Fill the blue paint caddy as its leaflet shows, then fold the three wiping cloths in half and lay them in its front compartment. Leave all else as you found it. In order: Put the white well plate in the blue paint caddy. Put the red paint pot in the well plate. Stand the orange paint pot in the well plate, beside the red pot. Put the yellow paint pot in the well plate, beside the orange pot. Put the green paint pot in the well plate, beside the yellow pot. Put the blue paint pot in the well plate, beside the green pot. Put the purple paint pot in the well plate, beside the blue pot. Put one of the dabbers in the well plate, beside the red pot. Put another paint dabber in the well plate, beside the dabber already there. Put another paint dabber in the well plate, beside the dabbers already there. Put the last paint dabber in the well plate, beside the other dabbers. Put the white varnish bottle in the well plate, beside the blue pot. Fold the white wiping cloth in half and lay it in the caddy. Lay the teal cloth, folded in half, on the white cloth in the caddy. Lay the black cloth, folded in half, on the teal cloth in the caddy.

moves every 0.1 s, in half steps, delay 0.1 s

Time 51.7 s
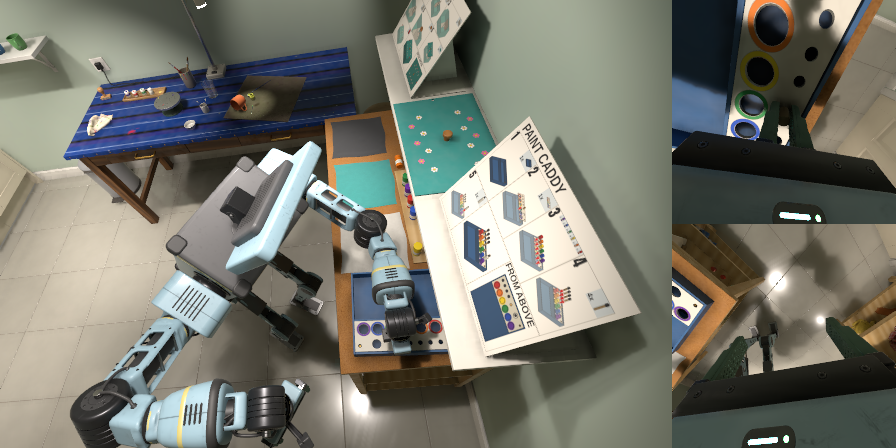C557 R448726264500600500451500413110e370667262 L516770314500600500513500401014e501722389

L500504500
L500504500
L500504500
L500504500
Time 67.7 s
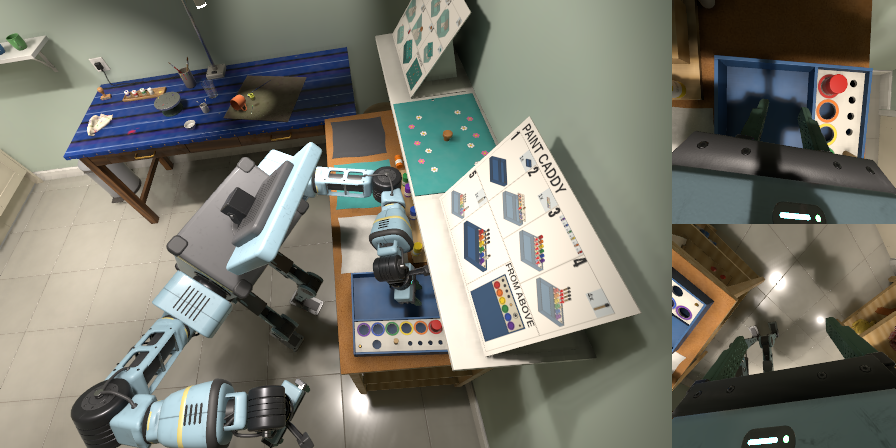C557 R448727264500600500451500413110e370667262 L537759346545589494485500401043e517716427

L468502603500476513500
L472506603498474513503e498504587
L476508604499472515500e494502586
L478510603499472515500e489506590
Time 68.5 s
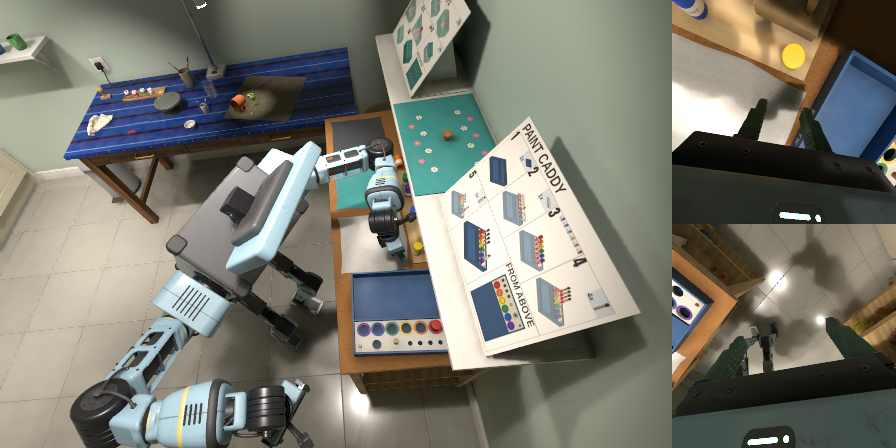C557 R448726264500600500451500413110e370667262 L526761390528596504523497403046e514719464

L480510603497472516500
L482510602497472516500
L482508600497472516500
L482506600497472516500
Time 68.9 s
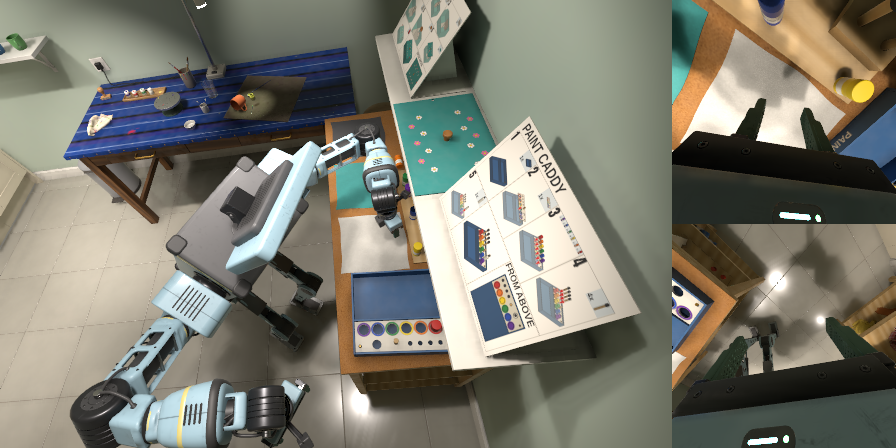C557 R448726264500600501451500413110e370667262 L522763412516599505543498410049e504719485

L487506592492472515500
L495506583488472514500
L500504580485472513500
L502504579485472511500
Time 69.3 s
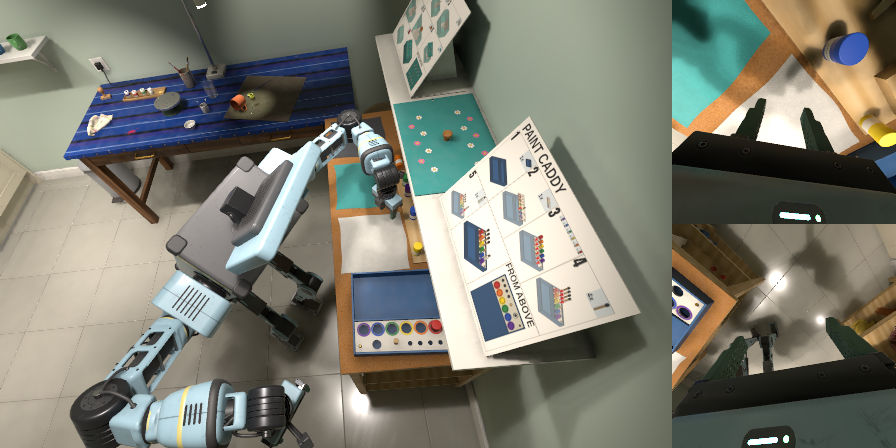C557 R448726264500600500451500413110e370667262 L519765434503600500563498422049e489717502

L501504577485472511500
L503504577485472511500e429490541
L503502577485472511500e433496534
L503502577485472511500e436496529
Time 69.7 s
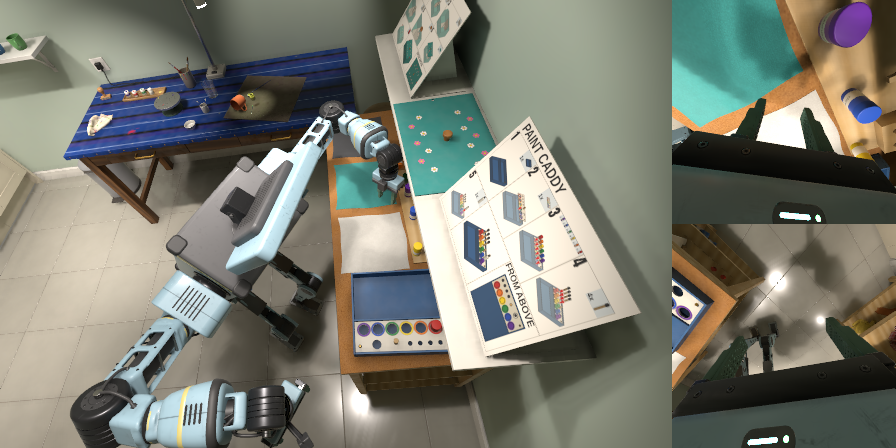C557 R448727264500600500451500413110e370667262 L520766450496599488578496437049e472714513

L503502577485472513500e444490522
L505502576485472513500e449490518
L505502576485472511500e454496515
L505502576485472511500
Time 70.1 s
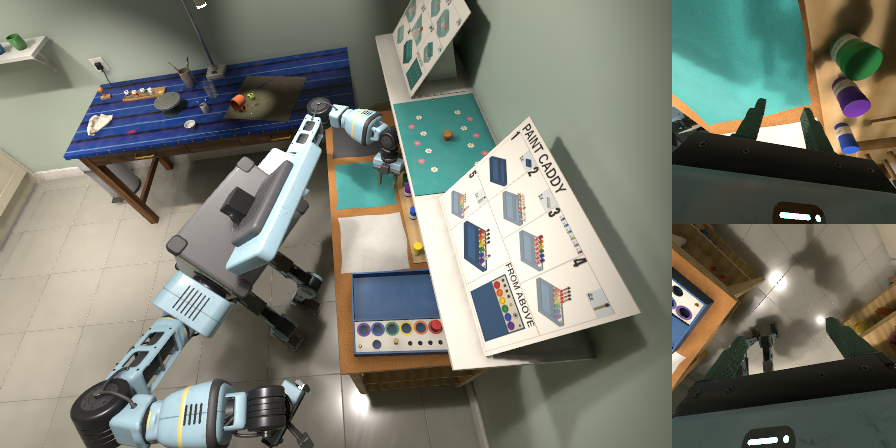C557 R448726264500600500451500413110e370667262 L521766467491596475589497455049e460712519

L507502575485474511500
L511504574484474509500
L521504573479476507500
L527504571476476503500
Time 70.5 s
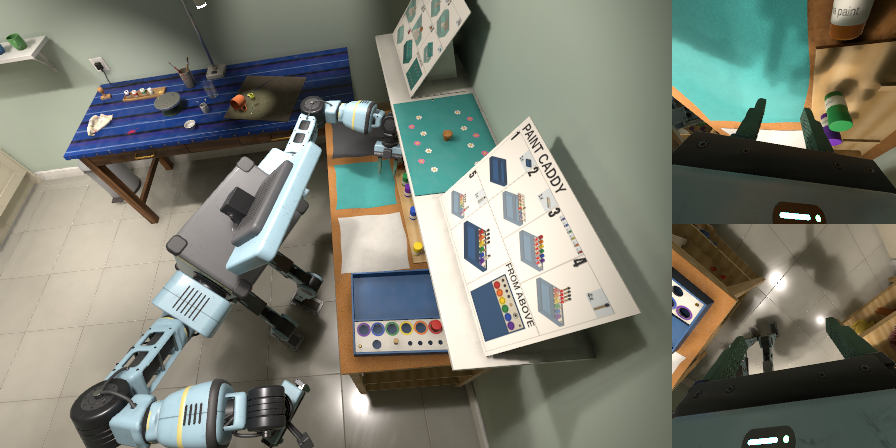C557 R448726264500600500451500413110e370667262 L523767483490592461597500474049e453712520

L531504570475476502500
L533504569475478502500e516518497
L533502571476478503500
L533502569478478503500
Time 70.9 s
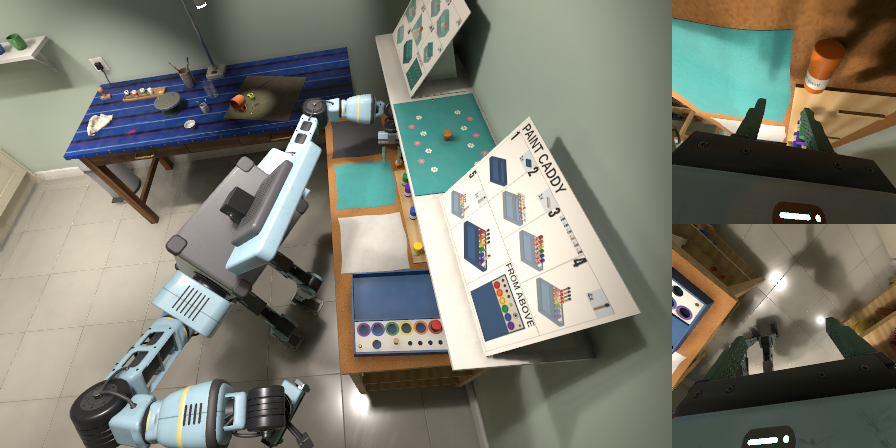C557 R448726264500600500451500413110e370667262 L528767497495583445599498489049e454714520

L528504562480480502500
L525504551484484501500
L518502538488488502500
L513502527492492501500
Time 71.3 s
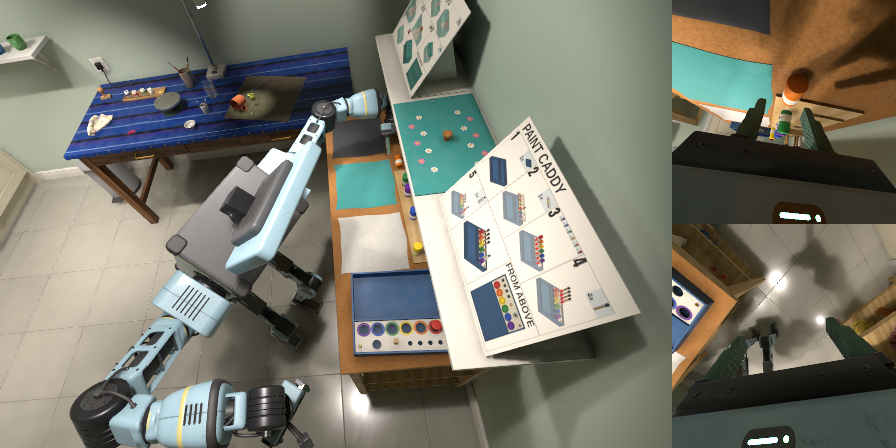C557 R448726264500600500451500413110e370667262 L535768511503573432600500504049e463716518

L507500515496494499500
hold
L498500501500500500500
hold
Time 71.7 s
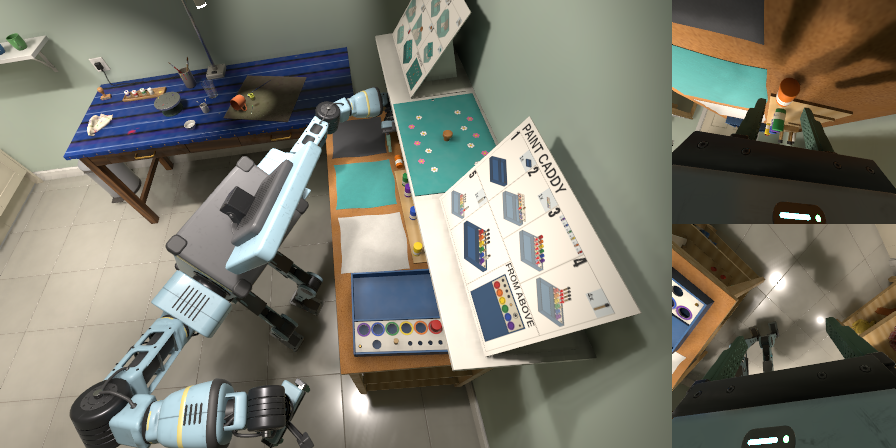C557 R448726264500600500451500413110e370667262 L536768514505571429600500508049e466717516

hold
hold
L501504497
L501510497
L501512496
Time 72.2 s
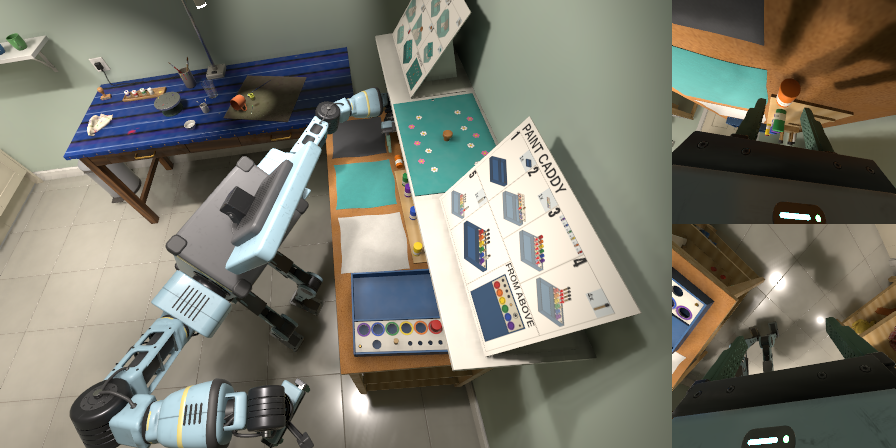C557 R448726264500600500451500413110e370667262 L536768513505571429600500507049e466717516

L501512496
L501510496
L501510497500502500497
L501512497
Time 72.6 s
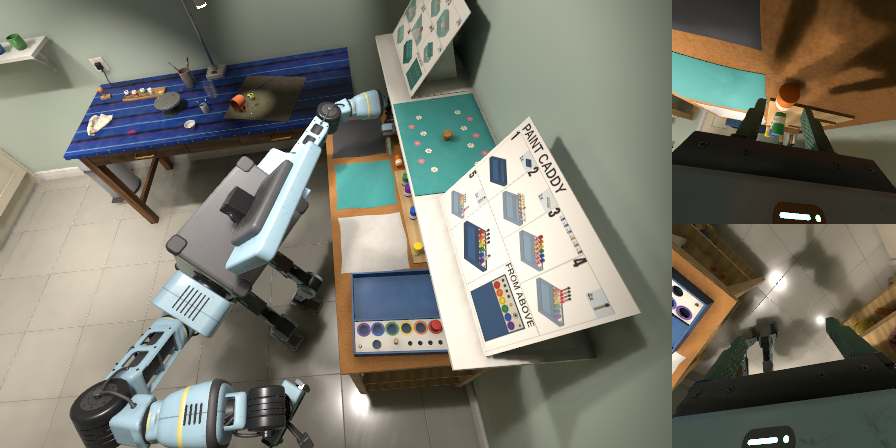C557 R448726264500600500451500413110e370667262 L536771512505571429600500507048e466717516

L501512496
L501510496
L501510496
L501510496
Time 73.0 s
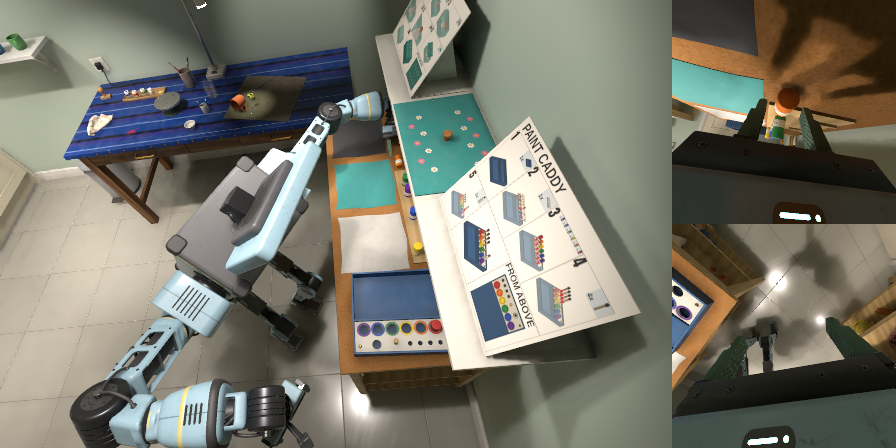C557 R448726264500600500451500413110e370667262 L536773512504571429600500506046e467717516

L501512496
L501512497
L501510497500502500500
L501510497
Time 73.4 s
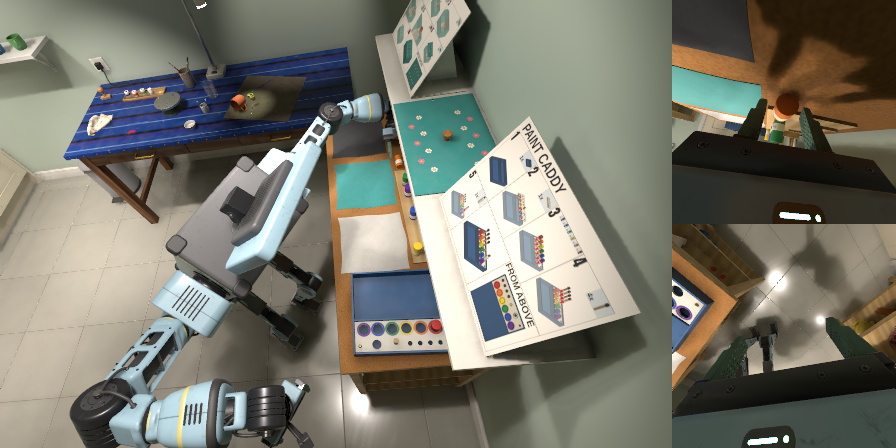C557 R448726264500600500451500413110e370667262 L537776511504571429600500506046e468717516

L501510496502500499497
L501510496502500499500
L501510497
L501508497
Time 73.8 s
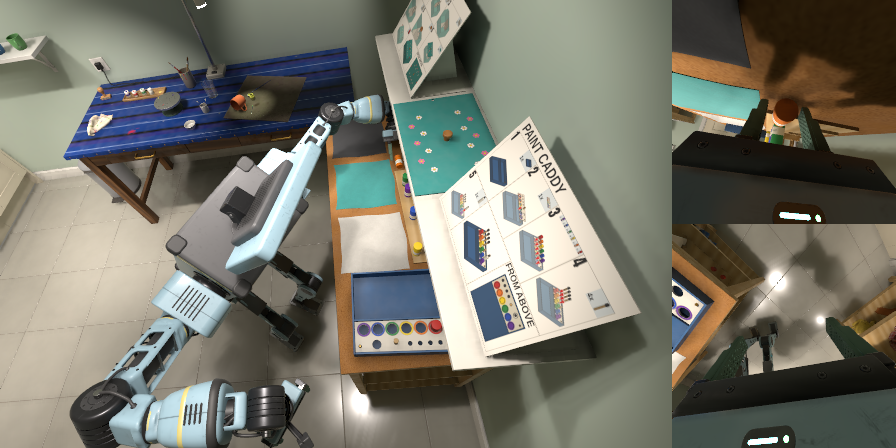C557 R448726264500600500451500413110e370667262 L537778510504571430600500505043e468717515

hold
hold
L500500500500500500494
hold
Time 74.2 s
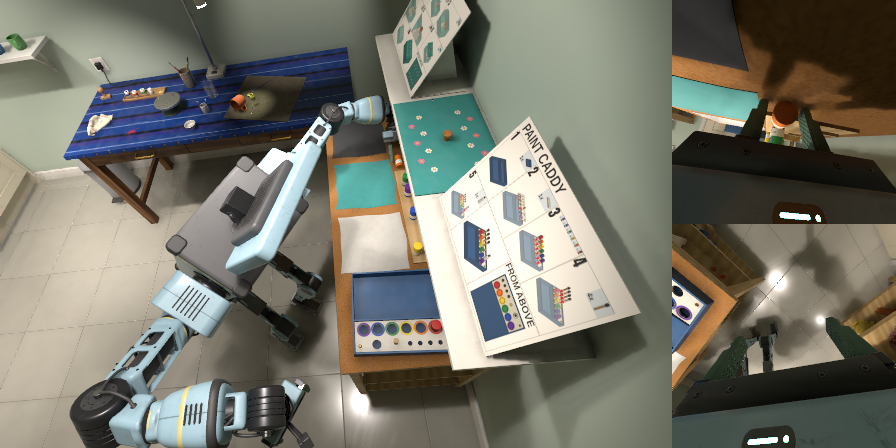C557 R448726264500600500451500413110e370667262 L537779510504571430600500505043e469718515

L500500500500500500494
hold
L500500500500500500494
hold
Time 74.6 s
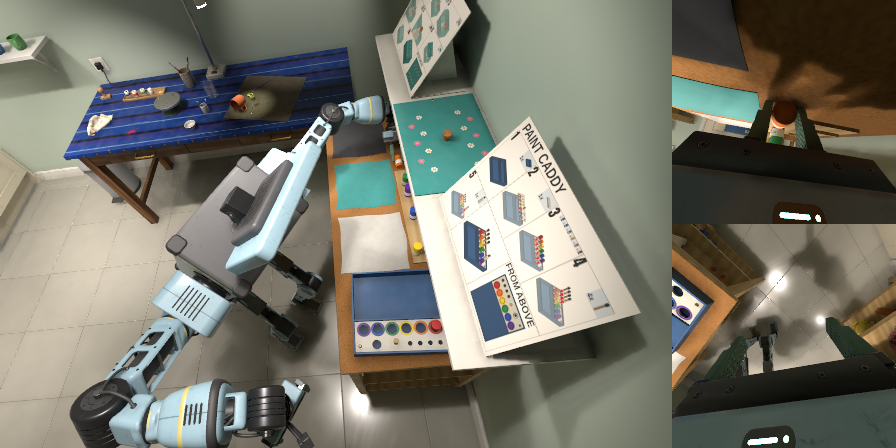C557 R448726264500600500451500413110e370667262 L537779510504571430600500505031e469718515

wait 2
L496492501500500500492
L494480500
L489468499498502501500
L485462499
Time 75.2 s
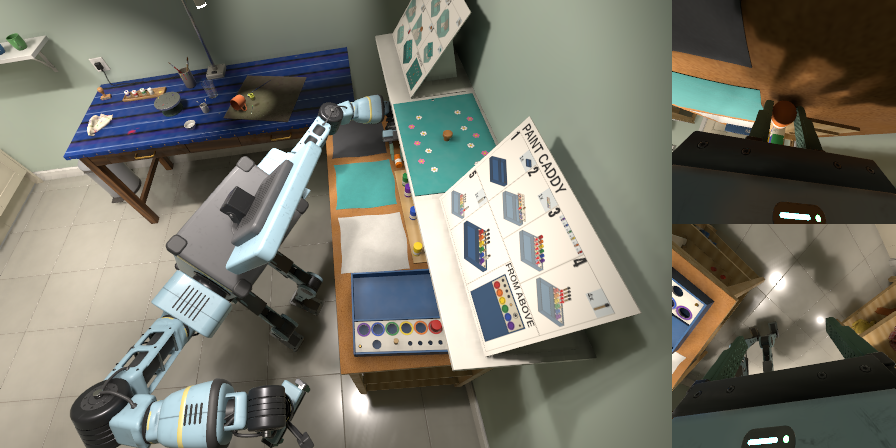C557 R448726264500600500451500413110e370667262 L536777510504571430600500505029e467717516

L482468491506506500500
L481476481514512498500e466494513
L479486467520518496500e462498512
L478492459522520495500e468494510
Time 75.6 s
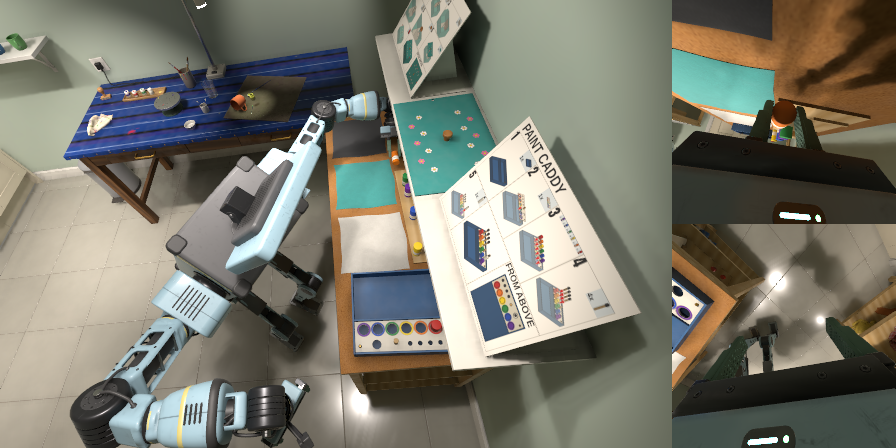C557 R448726264500600500451500413110e370667262 L533771508501573432600500502029e461716518

L480494456525522494500
L478494457526522496500
L478494459526520496500
L478496459526522496500
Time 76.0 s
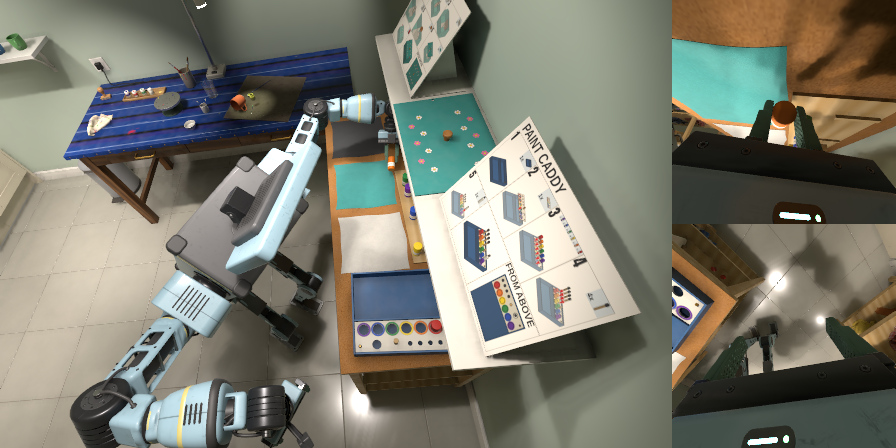C557 R448726264500600500451500413110e370667262 L529769500495584446599497486029e455714520

L478496459525522494500
L480494456525522494500
L482494455526522496500
L484494455524522497500
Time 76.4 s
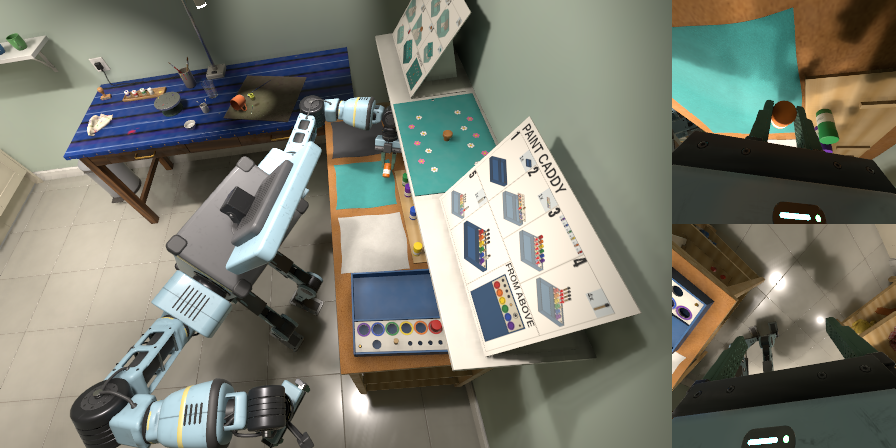C557 R448726264500600500451500413110e370667262 L524768490492594468595497469029e452711521

L489494445521524493500e512504498
L492494435518526490500
L497496430515528487500
L500496427513528488500
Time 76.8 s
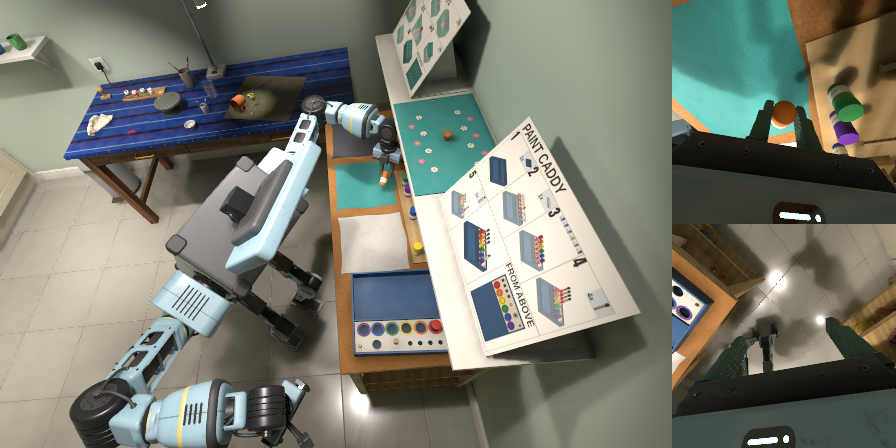C557 R448726264500600500451500413110e370667262 L521766478493599485588499452029e455711520

L501494424513528488500
L501494424513530488500
L499494425513530488500
L501494424512528486500
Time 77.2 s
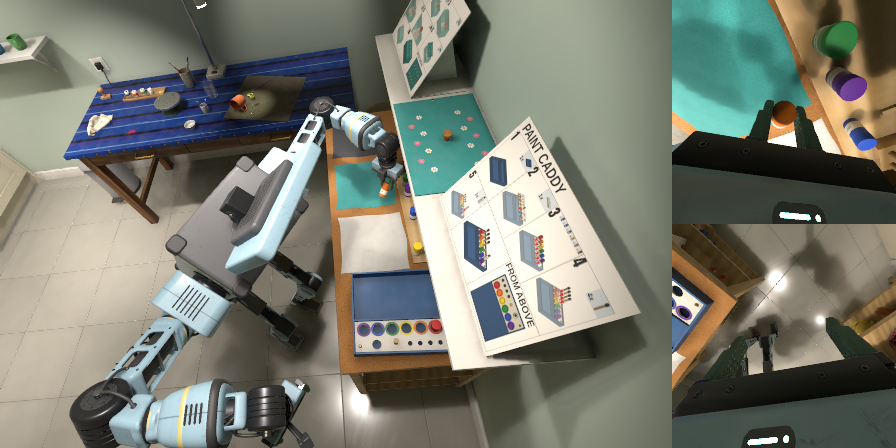C557 R448726264500600500451500413110e370667262 L521765462501600496575497434029e464712517

L501494424512528486500
L503494424513528488500
L503494424515528487500
L502494422514528485500
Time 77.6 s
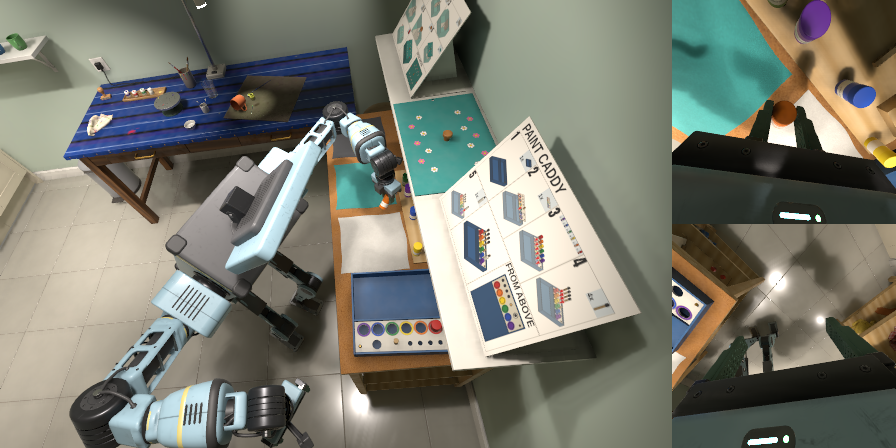C557 R448726264500600500451500413110e370667262 L521764446511599505559497420029e478714510

L504492421512528484500
L507492418510528484500
L513490414507528481500
L516488413506528479500e562508426
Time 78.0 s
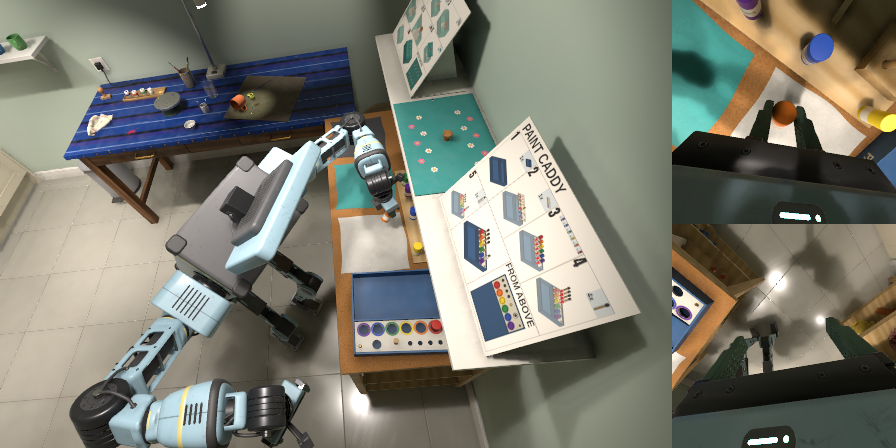C557 R448726264500600500451500413110e370667262 L522762428524597510541499409029e494719498

L518486412505526477500e557504427
L518486410503526478500e551504423
L516488411503526478500
L516488411503528478500
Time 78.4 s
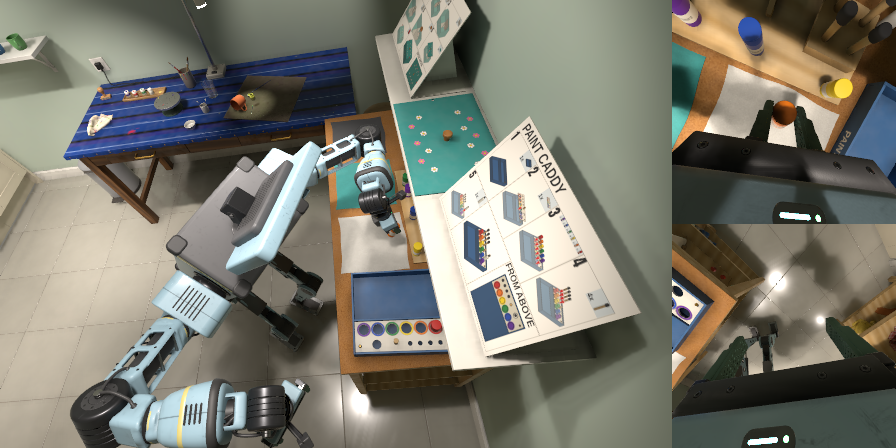C557 R448726264500600500451500413110e370667262 L526760412539592508525498403029e506720482

L517486409503528478500
L517486409503526478500
L515488409502524480500
L513490408501522483500e519494427
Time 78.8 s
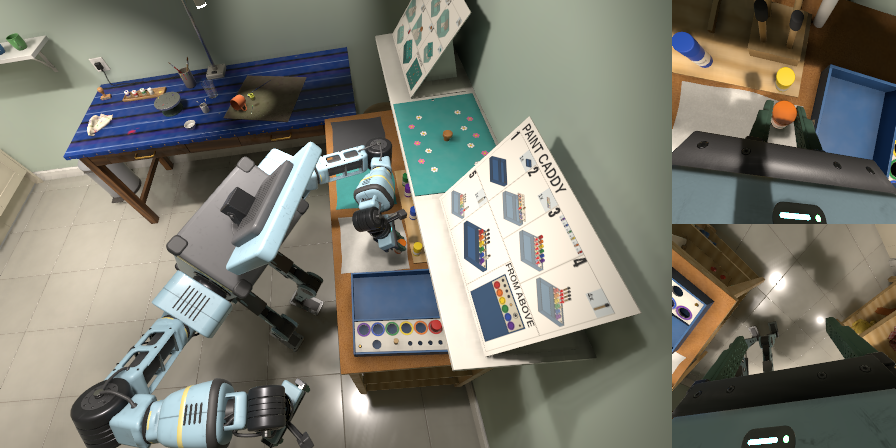C557 R448726264500600500451500413110e370667262 L530757390556583501502499400029e514722465

L513496408500518487500e515494422
L512498406499514492500e512498419
L510502407500514494500e507504424
L510500407498514494500e503498424
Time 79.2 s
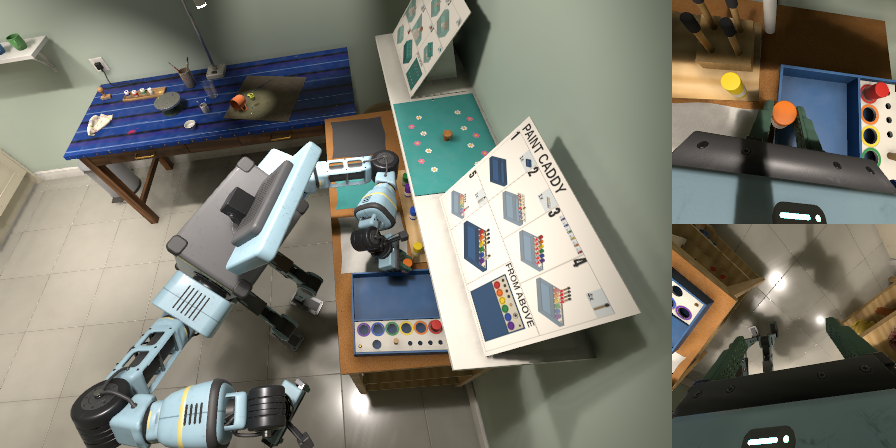C557 R448727264499600500451500413110e370667262 L532756370563577494489501401029e517721448

L510502407498514494500e500498427
L510500407498512492500e496502428
L510498407499514492500e492500429
L511502408500514494500e490498430
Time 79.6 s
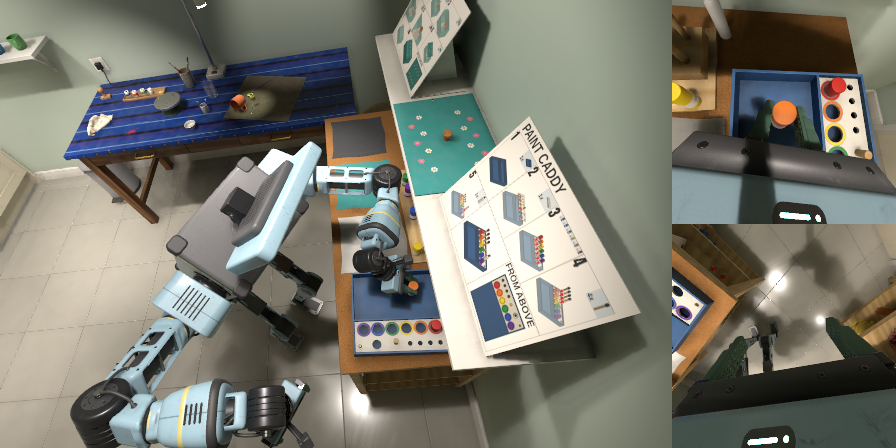C557 R448726264500600500451500413110e370667262 L534756352565575488480501402029e517721431

L511502415498512494500e488496437
L508500426498510494500
L507504443499508496500
L508514458
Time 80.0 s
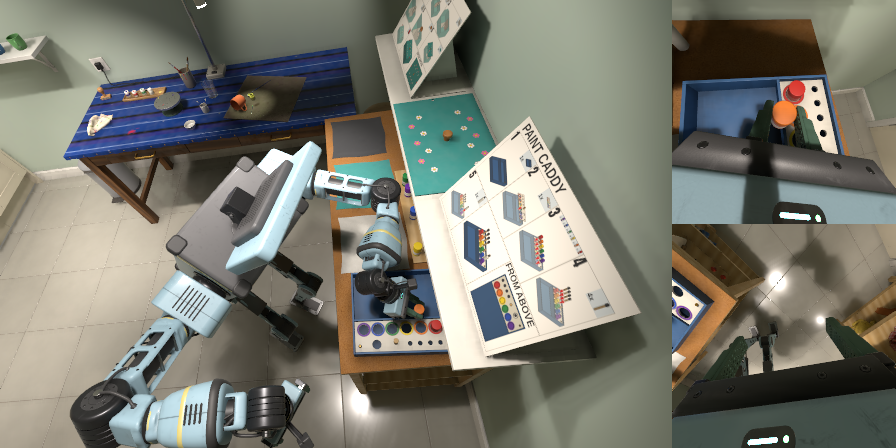C557 R448726264500600500451500413110e370667262 L537756331568571481471502404029e515720417

L507518470
L503516482500502500500
L501510491
hold
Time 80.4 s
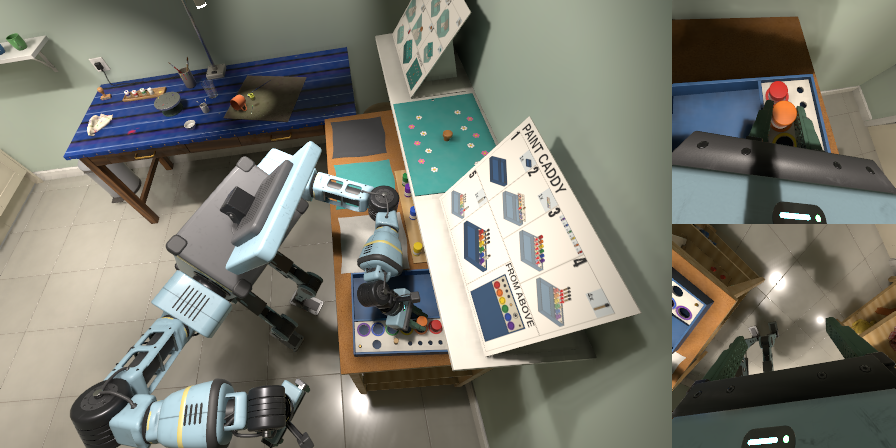C557 R448727264500600500451500413110e370667262 L538759324568571480469502405029e513722412

hold
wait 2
L502502499
hold
L501504497
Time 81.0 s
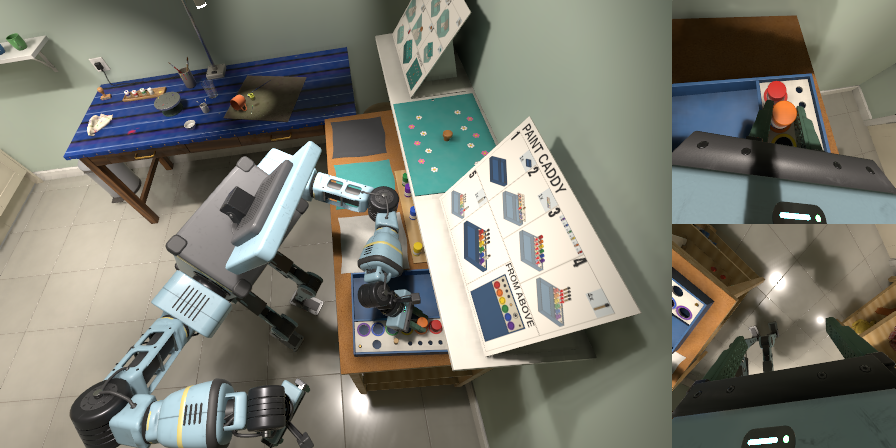C557 R448726264500600500451500413110e370667262 L538760324568571479469502405029e513723411

L501504497
L500506500
L500508500
L500510500
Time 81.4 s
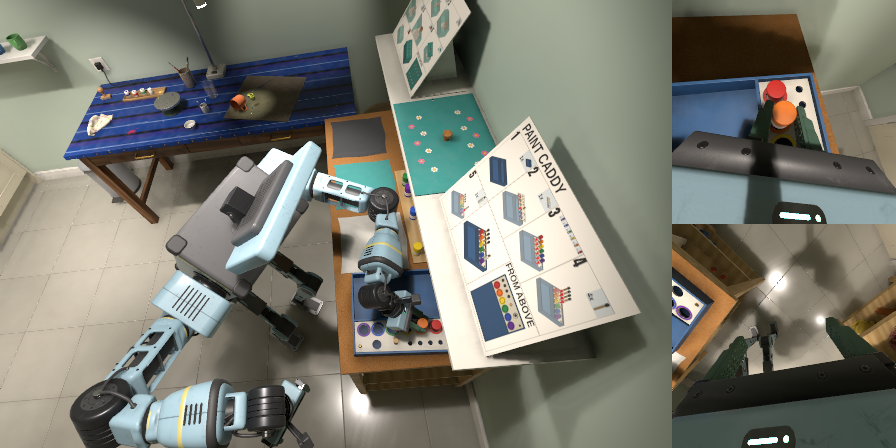C557 R448726264500600500451500413110e370667262 L538761324568571479469502405029e513723411

L500510500
L500508500
L500508500
L500510500
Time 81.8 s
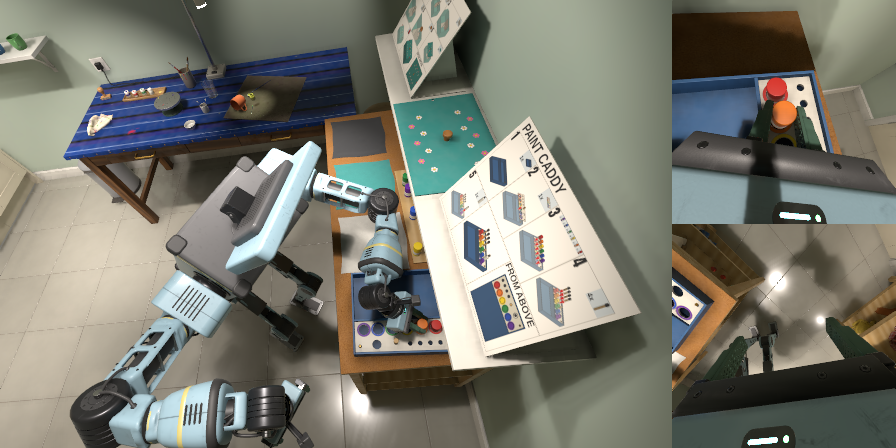C557 R448726264500600500451500413110e370667262 L538762323568571479469502405029e512724411

L500510500
L500508500
L500508500
L500510500
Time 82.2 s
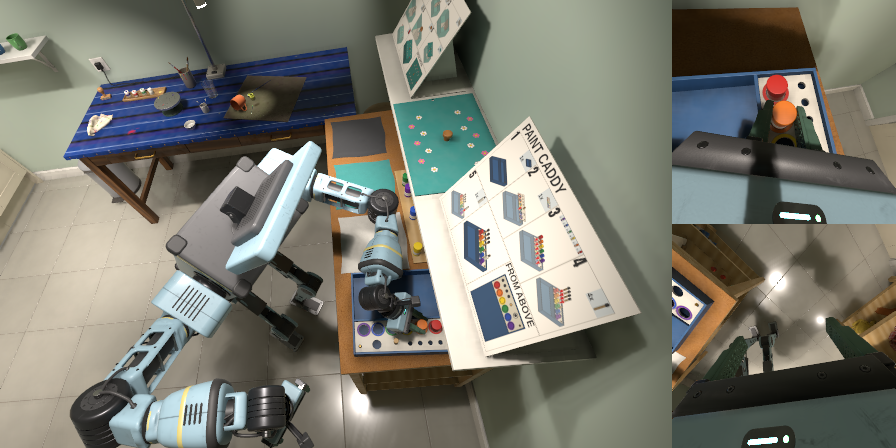C557 R448726264500600500451500413110e370667262 L538764323568571479469502405029e512725411

L500510500
L500508500
L500508500
L498508501
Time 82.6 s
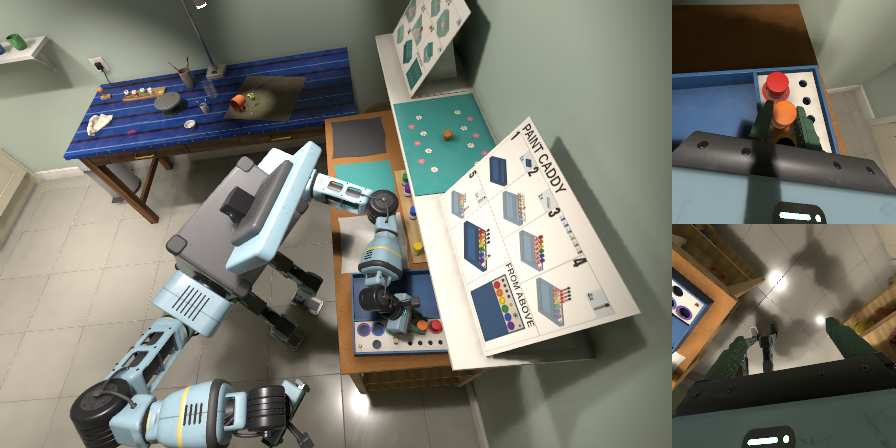C557 R448726264500600500451500413110e370667262 L539766323568571479469502405029e512727411

L498510501
L500510500e501500502
Le501500502
L500500500500500500500
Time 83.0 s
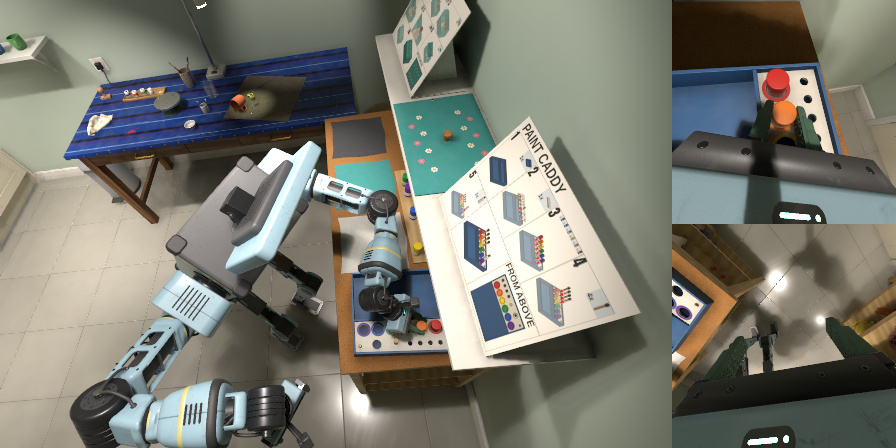C557 R447726264500600500451500413110e370667262 L538768323568570479469502405029e512727411

hold
hold
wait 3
L500500500500500500511
hold
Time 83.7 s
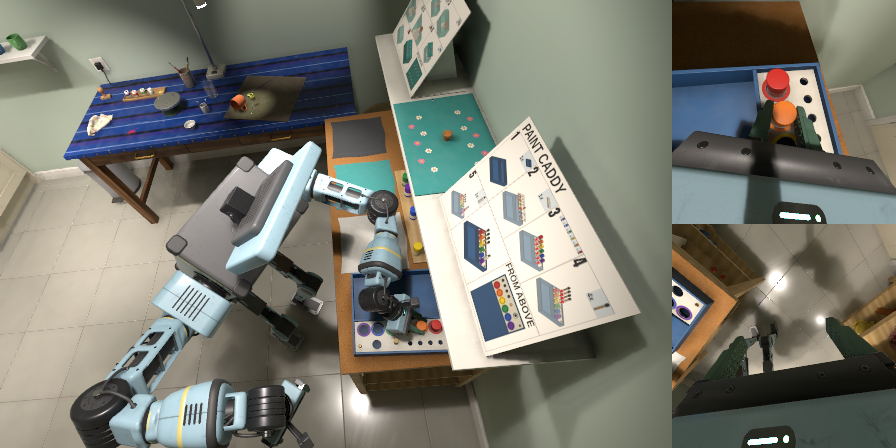C557 R448726264500600500451500413110e370667262 L538768323568570479469502405029e512727411

hold
hold
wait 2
L496490501
L489480506
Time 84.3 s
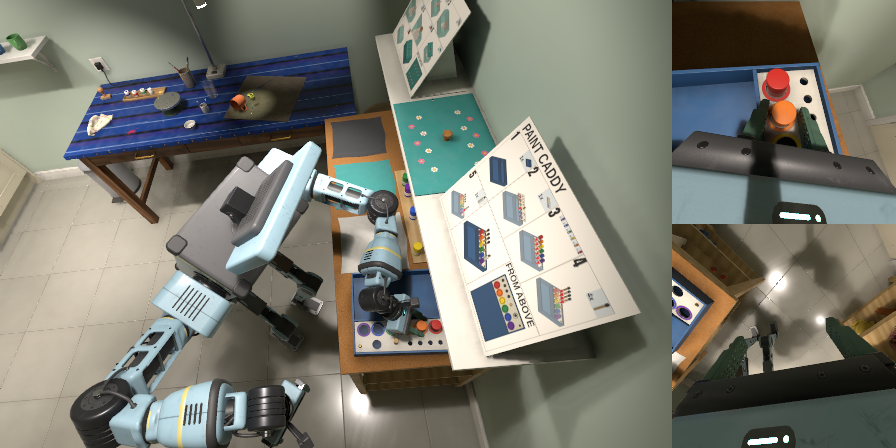C557 R448726264500600500451500413110e370667262 L538768324568570479469502405040e512727411

L482468508
L478464516
L481470540501496504500
L489480564503494510500
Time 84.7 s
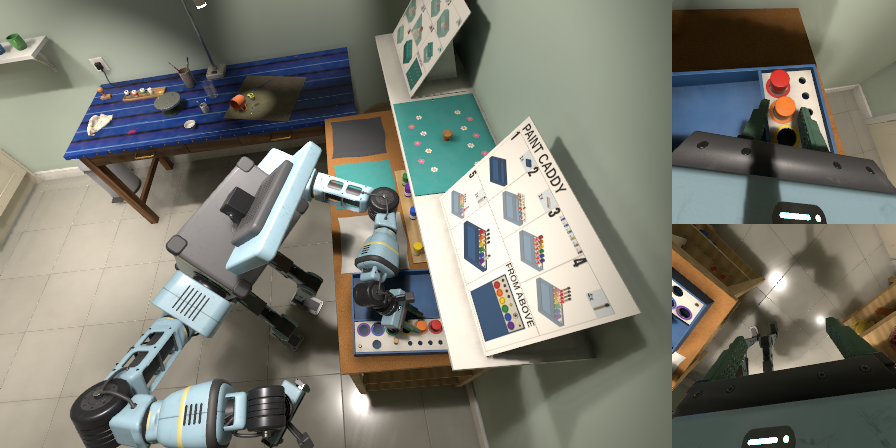C557 R448726264500600500451500413110e370667262 L534761326568570479469502405040e513725413

L494490588502492514500
L497496602503490516503e517494581
L497500608505490515500
L499498608505490515500
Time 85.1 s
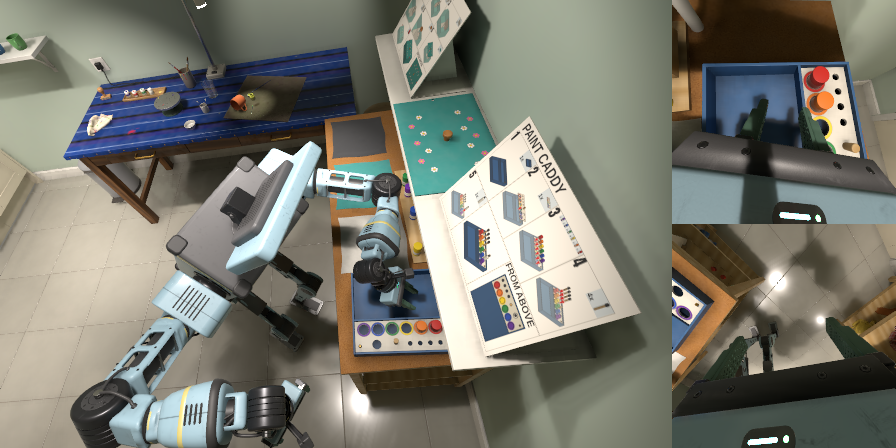C557 R448727264500600500451500413110e370667262 L533759346562577485475501403043e516724426

L500498607505490515500
L502498606505490515500
L511502606504492513500e491492597
L520504603e484490602
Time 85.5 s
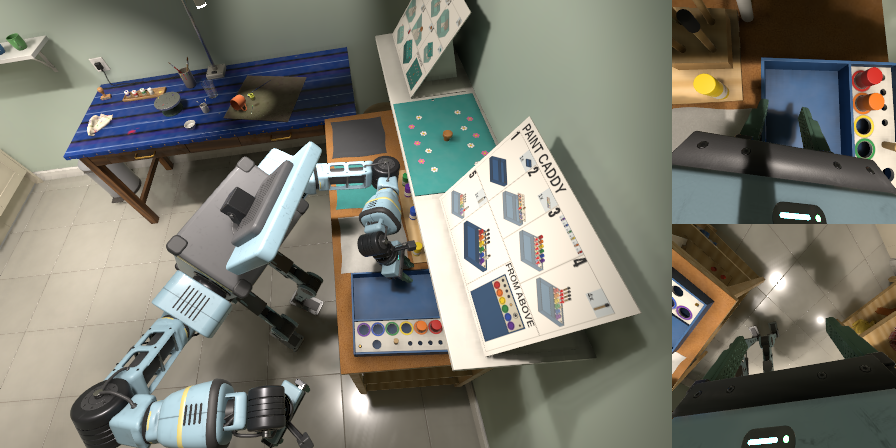C557 R448726264500600500451500413110e370667262 L533758368554583491481502402043e517724446

L523502591502496506500
L521504579502496506500
L519502565
L513504555501498504500
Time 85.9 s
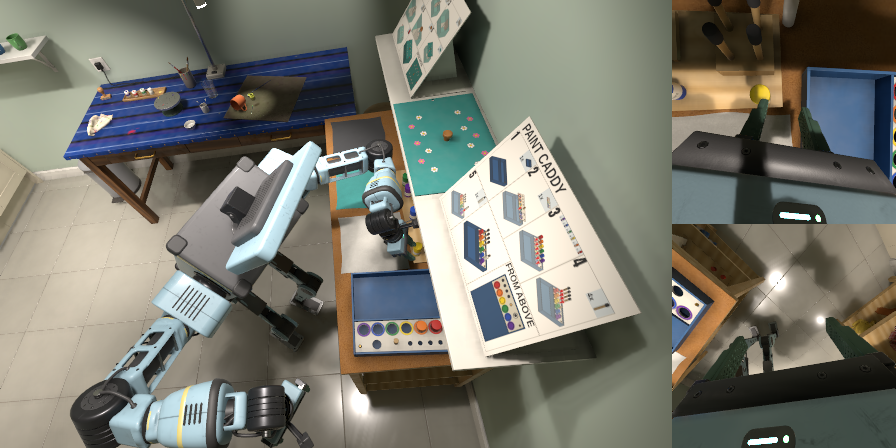C557 R448726264500600500451500413110e370667262 L538759387551586493483502401043e513723466

L509502541
L507500527
L504500513
hold
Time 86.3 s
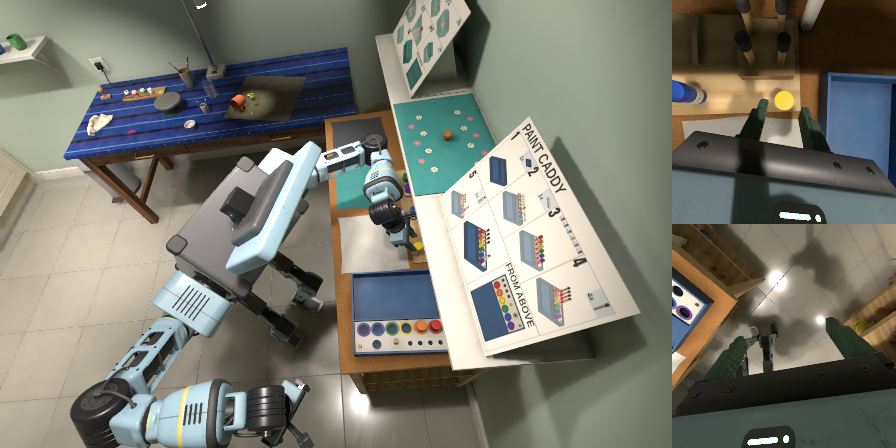C557 R448726264500600500451500413110e370667262 L539759394550586493484502401043e510722474

hold
hold
L502504499
L506508498
L508514499
